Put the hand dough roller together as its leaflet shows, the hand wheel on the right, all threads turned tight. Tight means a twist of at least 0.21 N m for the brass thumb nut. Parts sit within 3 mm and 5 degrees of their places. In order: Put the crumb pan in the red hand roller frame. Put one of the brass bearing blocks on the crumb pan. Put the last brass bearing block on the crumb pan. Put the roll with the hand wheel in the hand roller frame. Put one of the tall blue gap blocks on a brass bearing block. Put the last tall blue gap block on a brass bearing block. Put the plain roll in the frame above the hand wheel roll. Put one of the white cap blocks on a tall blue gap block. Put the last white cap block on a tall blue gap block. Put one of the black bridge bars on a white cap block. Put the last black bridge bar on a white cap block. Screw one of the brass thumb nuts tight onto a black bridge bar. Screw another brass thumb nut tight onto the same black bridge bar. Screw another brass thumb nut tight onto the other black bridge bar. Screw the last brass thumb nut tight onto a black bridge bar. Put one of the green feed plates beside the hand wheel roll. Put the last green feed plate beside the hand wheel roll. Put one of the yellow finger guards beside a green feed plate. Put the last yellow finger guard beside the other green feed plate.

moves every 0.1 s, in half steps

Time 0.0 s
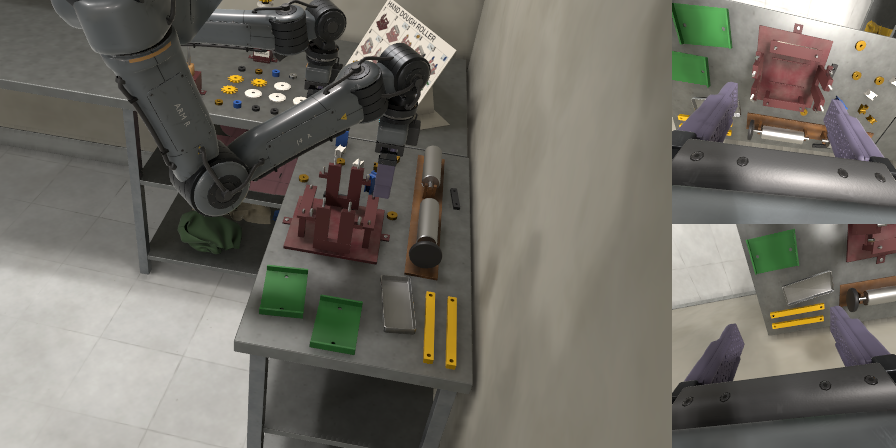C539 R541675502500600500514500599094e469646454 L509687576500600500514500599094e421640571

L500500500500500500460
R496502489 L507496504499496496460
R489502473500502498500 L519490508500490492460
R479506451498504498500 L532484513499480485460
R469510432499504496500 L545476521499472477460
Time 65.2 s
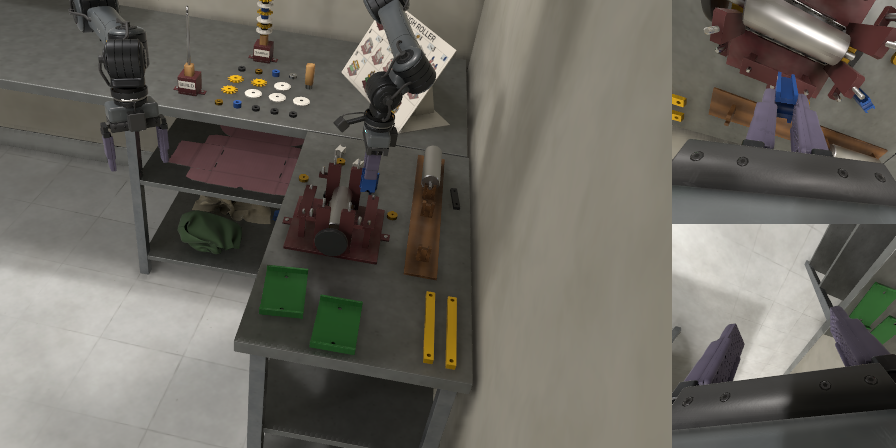C539 R420703538508598484590500544094e379660628 L544724578500600500493500600020e547646650

hold
hold
hold
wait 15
R500494500 L500494500
R500482500e500482500 L500482500e500482500
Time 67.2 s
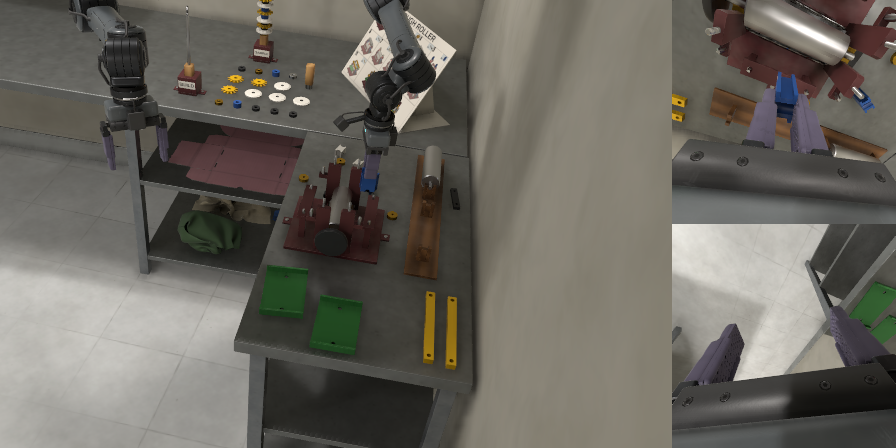C539 R420701538508598484590500544094e379660628 L544724578500600500493500600020e547645650

R500466500e500464500 L500466500e500464500
R500454500e498456500 L500452498e500456500
R500450500e496458497 L500448500e502456500
R500452500e498458498 L500452500e502456500
R500456500e500458500 L500456500e500458500
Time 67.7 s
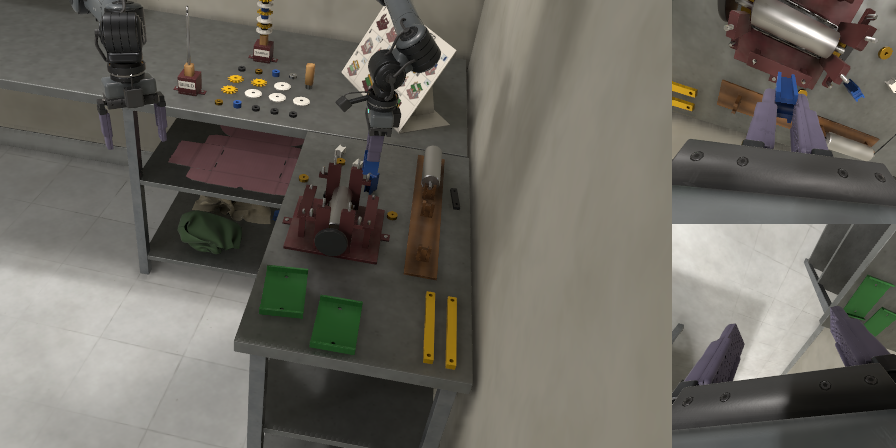C539 R420689538508598484590500544094e378649627 L544711578500600500493500600020e547634650

R500458500e500458500 L500458500e500458500
R500458500e500458500 L500458500e500458500
R500462498e502458500 L500462500e500460500
R500472500e507458506 L500470500e498462500
R500488500e505476505 Le498478500
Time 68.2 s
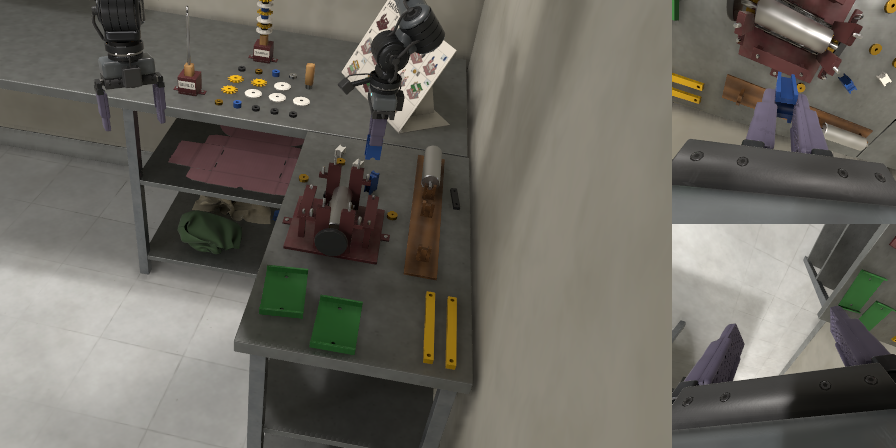C539 R420679538508598484590500544094e379637628 L544701578500600500493500600020e547623650

hold
hold
hold
hold
hold
hold
R500500500
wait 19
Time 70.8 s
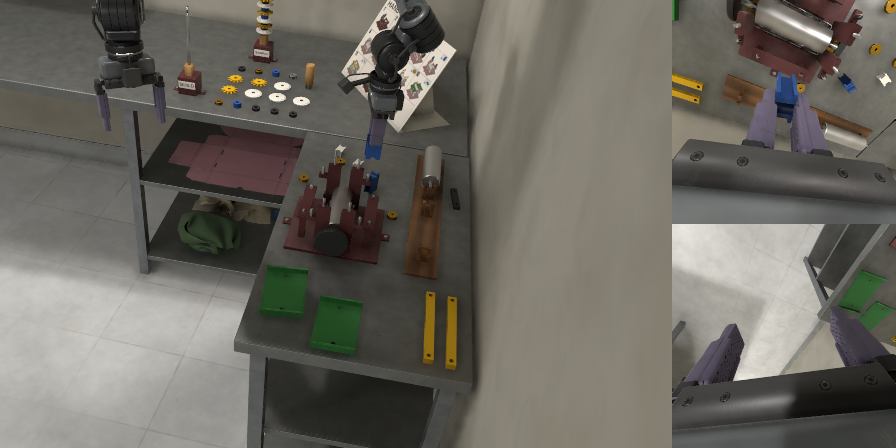C539 R420679538508598484590500544094e379637628 L544701578500600500493500600020e547622650

L488504487500504500500
L475508472500508500500
L456512454500514500500
L447516442500518500500
L443518437498518500500
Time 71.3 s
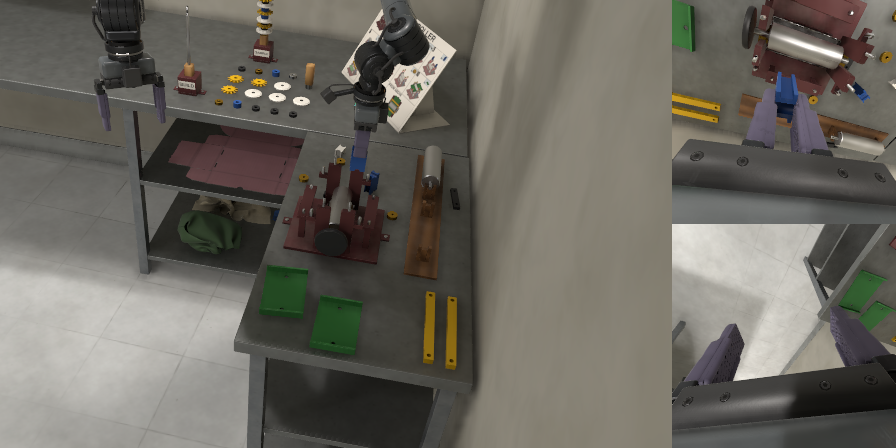C539 R420679538508598484590500544094e379637628 L534704567499600501505499600020e541622641

L447516440498518498500
L458514455500514498500
L470508467498510500500
L487504485
hold
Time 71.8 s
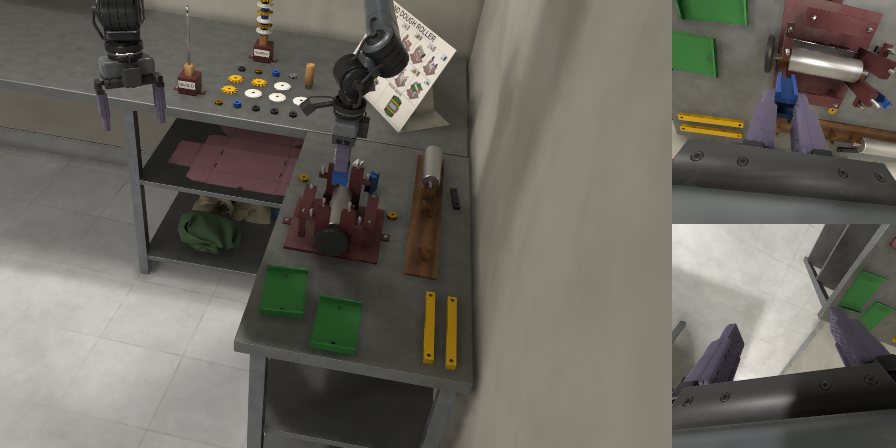C539 R420679538508598484590500544094e379637628 L526707558500600500515500599020e534621630

hold
hold
R500502500
R500510500e500510500 L500510500e501506496
R500524500e500526500 L500526500e501522496
R500540500e502538500 L500540500e498538498
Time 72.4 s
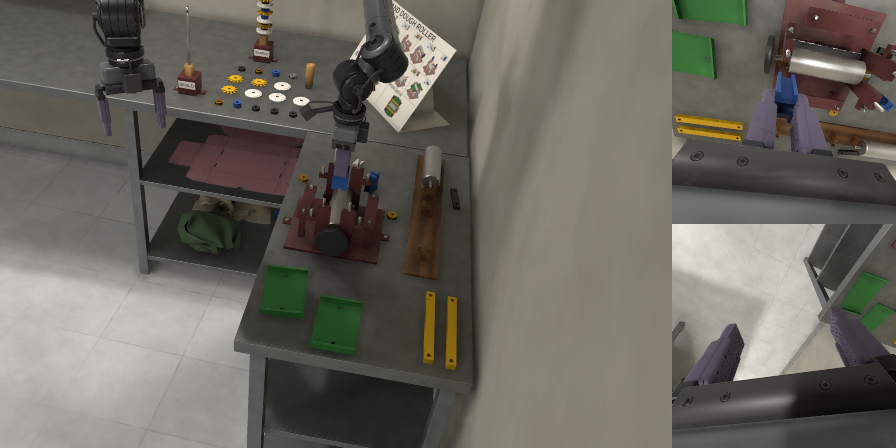C539 R420683538508598484590500544094e380639628 L526711558500600500514500599020e535623630

R500548500e504542503 L498548500e498542500
R500548500e504542503 L498548500e498542500
R500544500e502540500 L500542500e498542500
R500536500e496540499 L500534500e500540500
R500522500e493536494 L500520500e502532498
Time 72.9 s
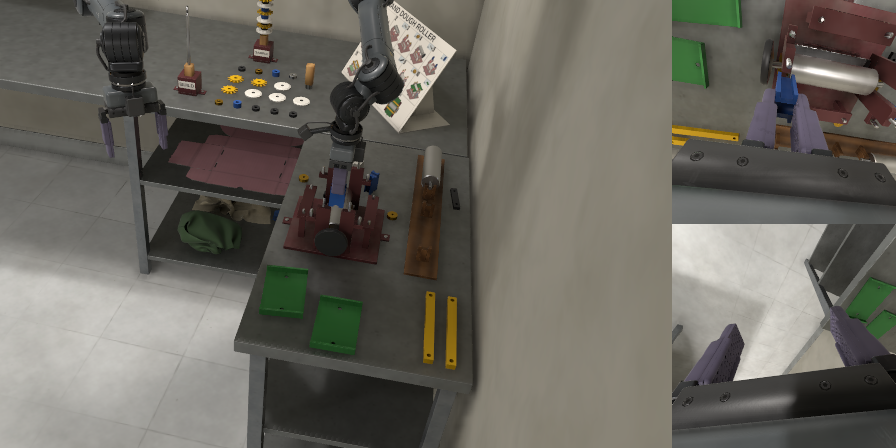C539 R420694538508598484590500544094e380651628 L526722558500600500514500599020e534634630

hold
hold
hold
hold
hold
L500508502502500500500
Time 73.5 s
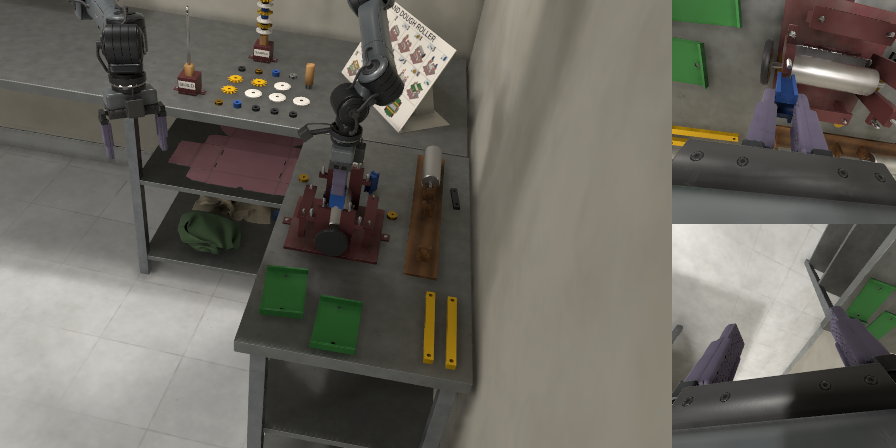C539 R420695538508598484590500544094e379653628 L526723558500600500514500599020e535636630

L500516502
L500516500
L500514500
L500516500
L500522500
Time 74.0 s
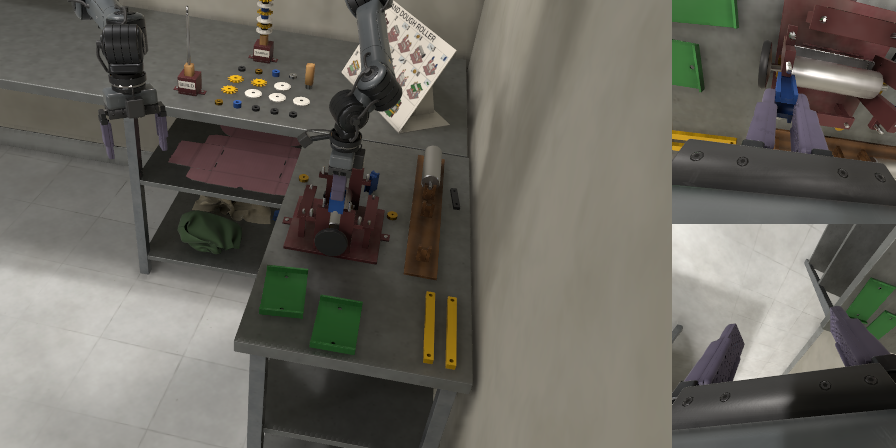C539 R420695538508598484590500544094e379653628 L526727558500600501514499599020e533636629

L500532500
L500542502
L500546502
L500548500
L500542500
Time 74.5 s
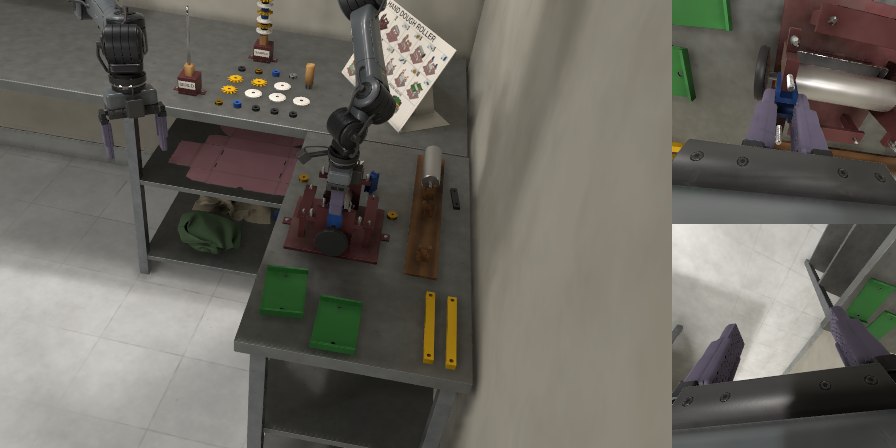C539 R420695538508598484590500544094e379653628 L526739558500600500514500599020e529637627

L500530500
L500520502500500500500
L500514502
L500510502
L500508502
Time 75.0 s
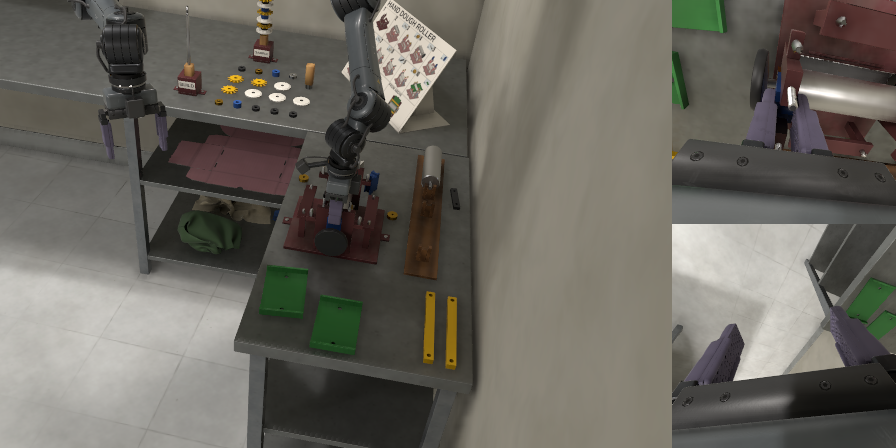C539 R420695538508598484590500544094e379653628 L526744558500600500514500599020e526637625

hold
hold
hold
L498504500e494508507
Le488520520
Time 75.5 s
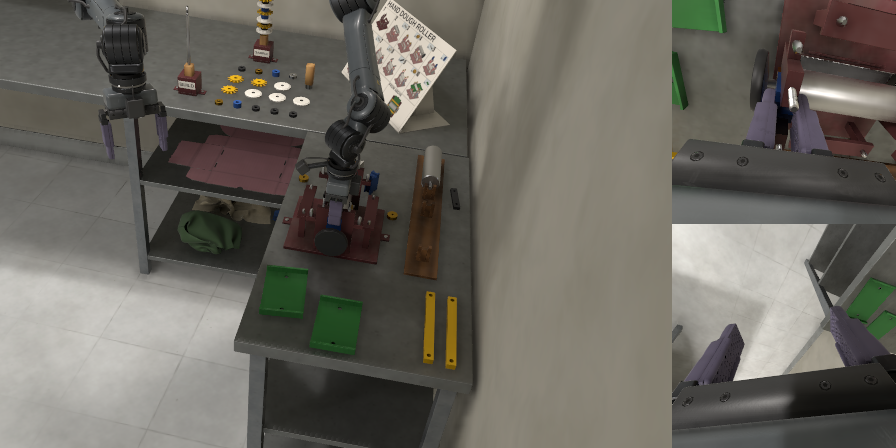C539 R420695538508598484590500544094e379653628 L526744558500600500515499599020e525638625

Le484528529
L498504502500500502500e479528530
Le476528528
Le472528525
Le469526524
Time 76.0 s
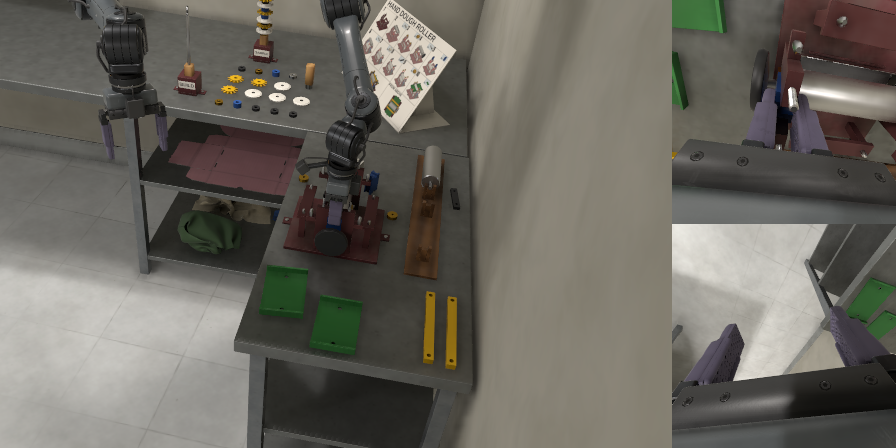C539 R420695538508598484590500544094e379653628 L526744558500600500515500599020e520645633

L498504500e467522520
Le466518517
Le465516513
Le465512509
hold
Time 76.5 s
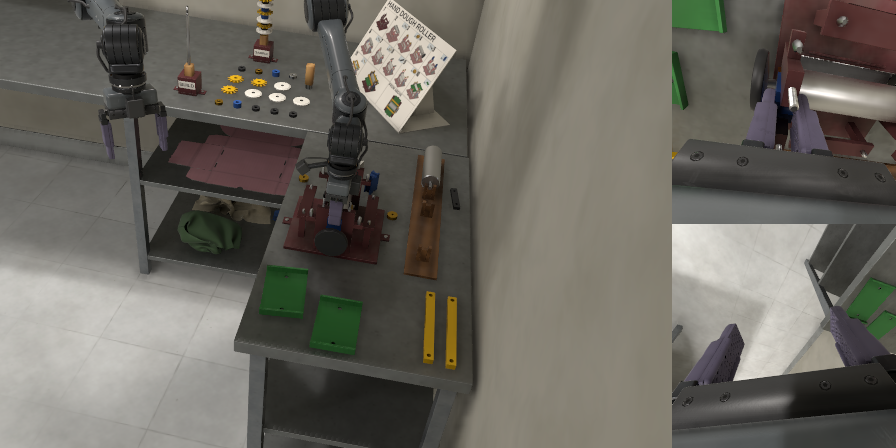C539 R420695538508598484590500544094e379653628 L526744558500600500514500599020e511650637

L498504502
hold
hold
L498500500500500500500
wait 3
L500500500500500500510
L500500500500500500507
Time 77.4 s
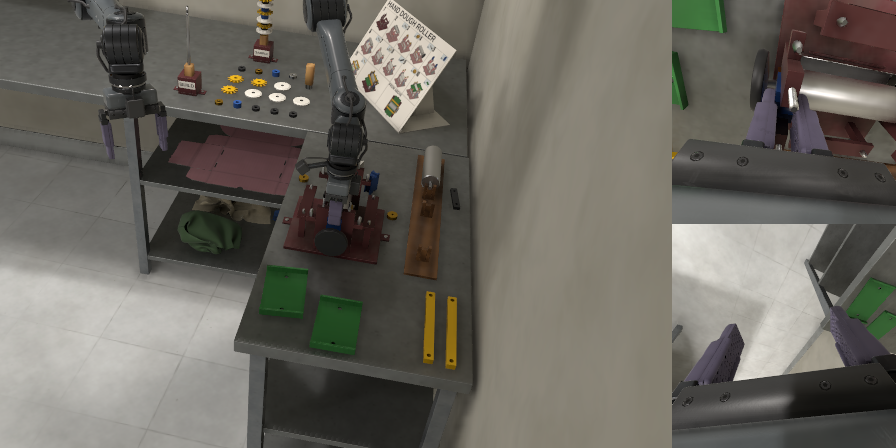C539 R420695538508598484590500544094e379653628 L526744558500600500514500599020e510651638

hold
hold
L500498500
L500486500
L500470502
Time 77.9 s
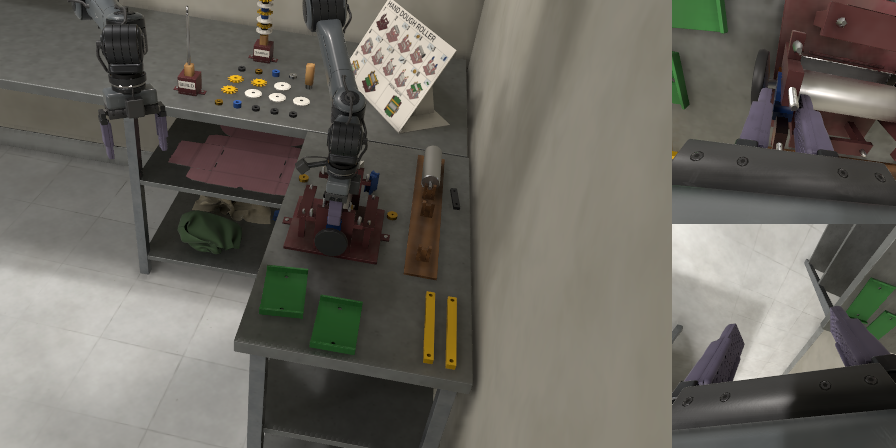C539 R420695538508598484590500544094e379653628 L526744558500600500514500599027e510651638

L500454502
L502442502500500502512
L507430516500494502500
L514426533500484500500
L523440556502474500500
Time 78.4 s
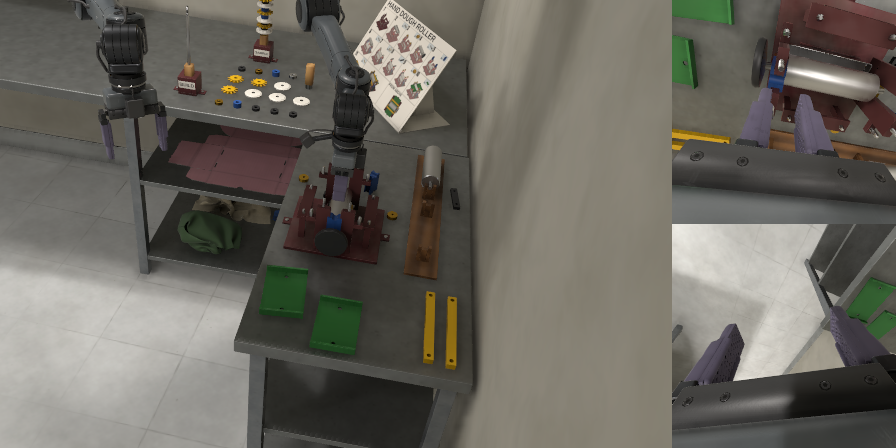C539 R420695538508598484590500544094e379653628 L527726562500600500509500600033e505655648

L530460572502468500500
L533478580500466500500
L533492580500464500500
L531502578502464500500
L531508578502464500500
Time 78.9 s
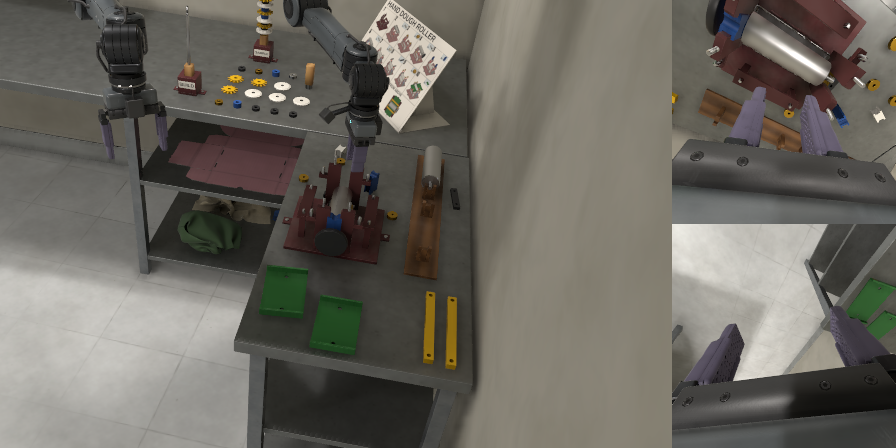C539 R420695538508598485590500544094e379653628 L535720581499600500480500598039e498660664

L531514580502464498500
L533520580500464498500
L533526578500466500500
L531532578500466500500
L531538576500464500500
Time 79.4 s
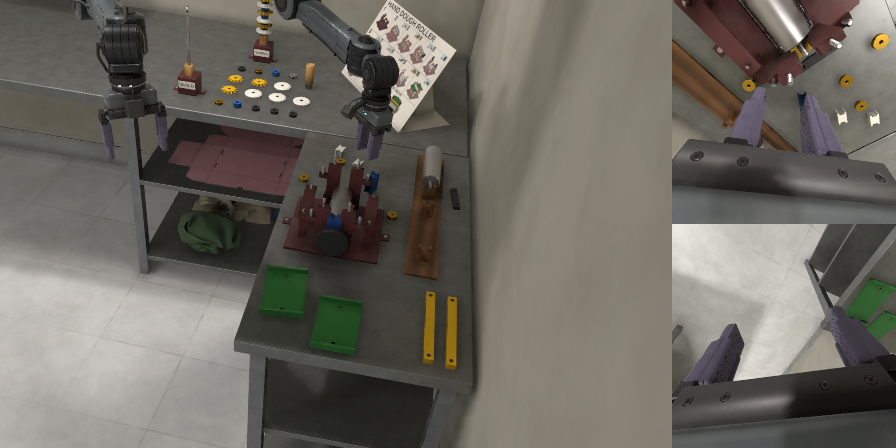C539 R420695538508598484590500544094e379653628 L544725602499600500448500586039e491660677

L531546576500464500500
L530556573500466498500
L527566569502470498500e500498520
L522570553502476500500e508500510
L515570536500484500500
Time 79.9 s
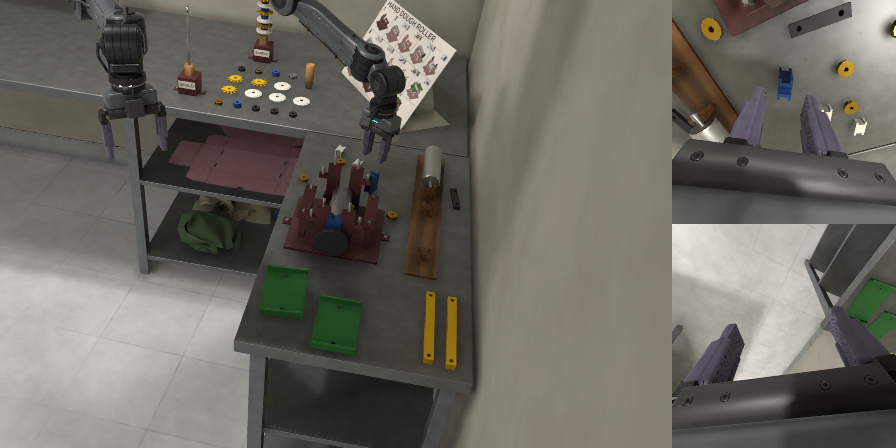C539 R420695538508598484590500544094e379653628 L552743624499600500423499564039e489660682

L509558518500492500500
L502540509
L502520502
L498508500
hold
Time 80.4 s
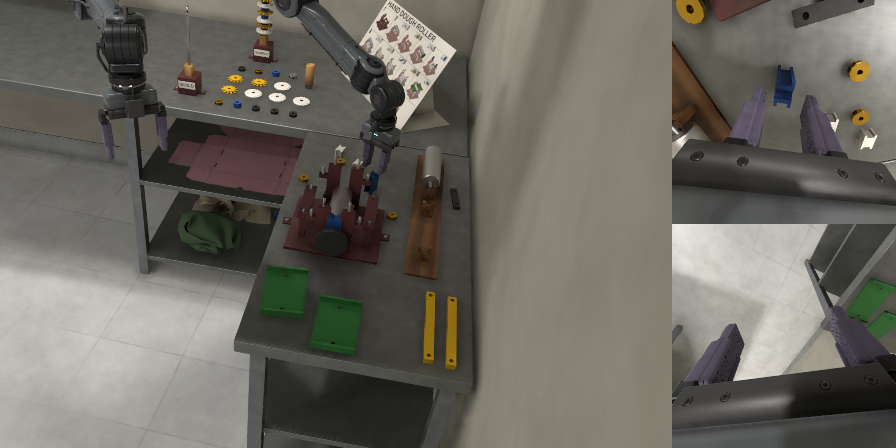C539 R420695538508598484590500544094e379653628 L553752626499600500421499561039e492660680

hold
L502514500498496498500
L502528500498494498500
L500532498
L500528498
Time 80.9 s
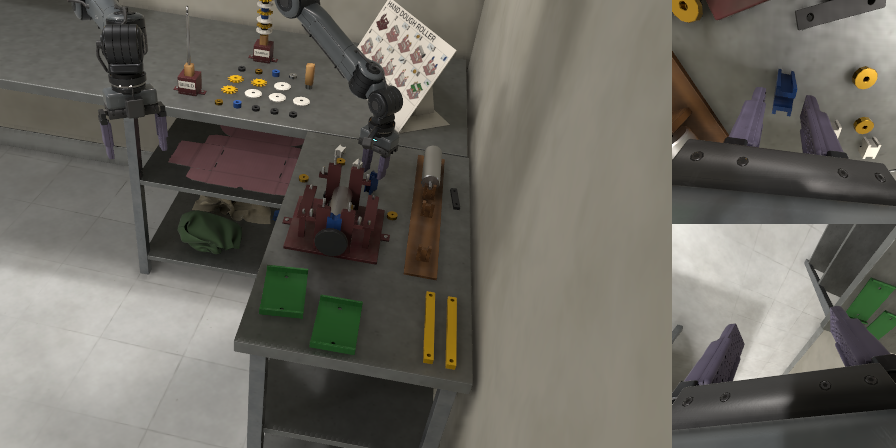C539 R420695538508598484590500544094e379653628 L553757626500600500419500559039e493660679

L500516500
hold
hold
L500500500500500500461
hold
hold
